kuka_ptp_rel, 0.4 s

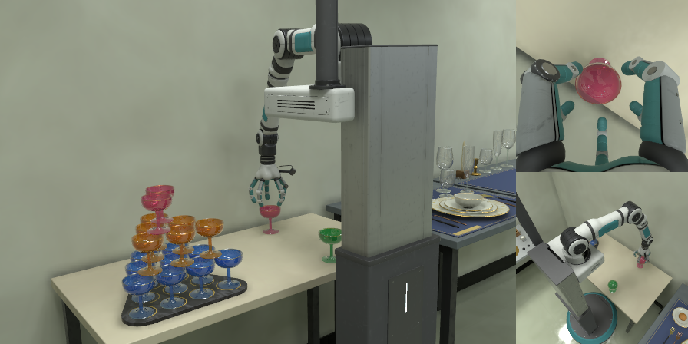R joints 14 80 73 1 27 -91, 619 -133 874, 0 0 -100, 22 98 0, 100, tips 0 -58 146, 55 -18 146, 34 47 146, -34 47 146, -55 -18 146. Torso joints 980. Base. Camera -978 1059 1398, 80 -57 -20, -59 -81 -3

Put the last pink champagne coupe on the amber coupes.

PTP_REL {A1 0.56, A2 1.29, A3 -1.99, A4 -0.01, A5 0.71, A6 -0.55}
GRIP(100.9)
